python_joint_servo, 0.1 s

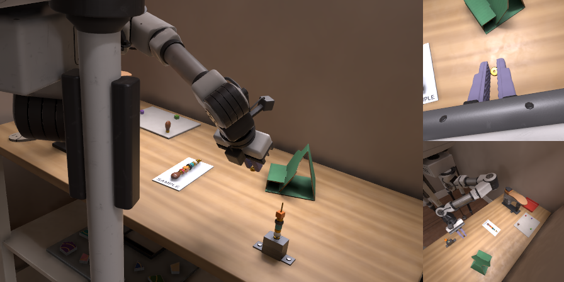R joints -12 104 95 143 122 91 -114, 527 -298 133, 60 -22 -77, -34 -94 0, 12. Torso joints 625. Base. Camera -351 -400 572, 89 20 -41, 26 -96 9
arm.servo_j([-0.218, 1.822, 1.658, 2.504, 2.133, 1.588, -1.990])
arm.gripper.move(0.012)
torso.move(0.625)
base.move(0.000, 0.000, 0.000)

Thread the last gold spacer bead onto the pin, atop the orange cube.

arm.servo_j([-0.067, 1.835, 1.629, 2.494, 2.087, 1.618, -2.034])
arm.gripper.move(0.000)
torso.move(0.624)
